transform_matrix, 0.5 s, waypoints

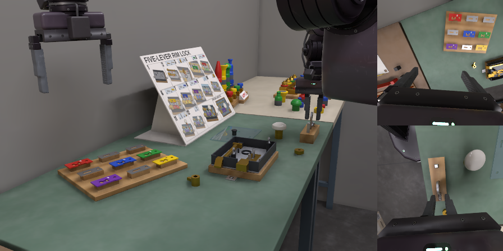R 379 -295 912, -1 1 -100, 92 39 0, 22. L 412 455 1110, 0 0 -100, 0 -100 0, 110. Base. Camera -214 708 1208, 74 -61 -28, -64 -77 -2
right matrix: -0.385 0.923 -0.007 0.379 0.923 0.385 0.007 -0.295 0.009 -0.003 -1.000 0.912; gripper: 0.022
left matrix: 1.000 0.000 -0.002 0.412 0.000 -1.000 -0.001 0.455 -0.002 0.001 -1.000 1.110; gripper: 0.110
base: 0.000 0.000 0.000

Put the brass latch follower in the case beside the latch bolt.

right matrix: -0.384 0.924 0.000 0.379 0.923 0.384 0.012 -0.295 0.011 0.004 -1.000 0.912
left matrix: 1.000 0.000 -0.003 0.403 0.000 -1.000 -0.001 0.464 -0.003 0.001 -1.000 1.103
